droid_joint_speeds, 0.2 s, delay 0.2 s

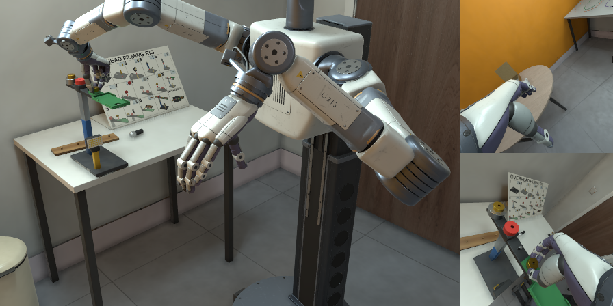R joints 117 1 122 83 14 62 -86, 430 -589 305, 0 -1 -100, -80 -60 0, 18, tips 15 27 124, 24 61 125, 6 60 125, -10 40 61, -21 40 55. L joints 69 64 -33 112 70 -99 35, 519 347 433, 0 0 -100, -100 0 0, 96, tips 15 12 123, 21 -106 124, 4 -106 125, -13 -107 122, -28 -104 102. Torso joints 712. Base. Camera 896 992 841, -48 -76 -45, -84 54 0

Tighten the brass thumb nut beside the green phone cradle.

[-0.22, 0.48, -0.11, -0.76, 0.50, 1.12, 1.25, 0.96, -0.009, -0.038, 0.014, 0.002, 0.021, 0.009, 0.002, 0.019, 0.009, 0.000, -0.001, -0.001, 0.000, 0.000, 0.000, -0.01, 0.01, 0.01, 0.00, 0.01, 0.01, -0.01, 0.00, 0.000, 0.000, 0.000, 0.000, 0.000, 0.000, 0.000, 0.000, 0.000, 0.000, 0.000, 0.000, 0.000, 0.000, 0.000, 0.000, 0.000, 0.000, 0.00]
